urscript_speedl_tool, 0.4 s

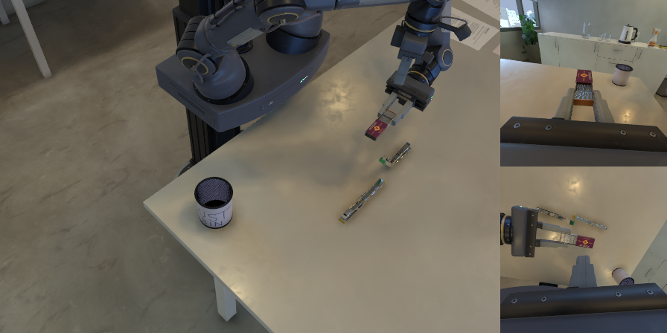R 335 827 884, -13 98 -17, -32 -20 -92, 0. L 344 975 905, -63 18 -76, -77 0 64, 29. Base. Camera 1923, 0 79 61, 100 0 0

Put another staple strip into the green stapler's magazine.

speedl(in_tool([0.015, -0.102, 0.194, -0.06, -0.02, 0.71]), a=5) # right
rq_move(255) # right
speedl(in_tool([0.000, 0.000, 0.000, 0.00, 0.00, 0.00]), a=5) # left
rq_move(203) # left
set_base([0.000, 0.000, 0.000])
